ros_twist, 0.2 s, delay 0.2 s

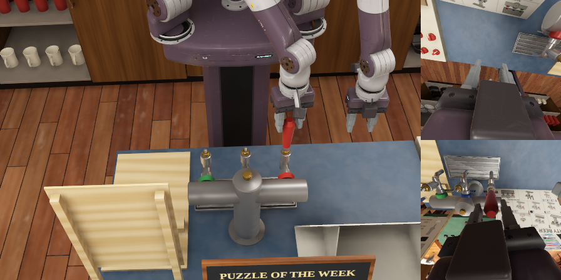R 385 120 370, 0 -1 -100, -22 98 -1, 42. L 353 316 317, -1 0 -100, -1 -100 0, 44. Base. Camera 1235 -33 1326, -64 -4 -76, 0 100 -5

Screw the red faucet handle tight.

right_twist: {linear: {x: 0.000, y: -0.002, z: -0.001}, angular: {x: 0.00, y: 0.00, z: 0.05}}
right_gripper: {position: 0.000}
left_twist: {linear: {x: 0.000, y: 0.000, z: 0.000}, angular: {x: 0.00, y: 0.00, z: 0.00}}
left_gripper: {position: 0.044}
cmd_vel: {linear: {x: 0.000, y: 0.000}, angular: {z: 0.00}}
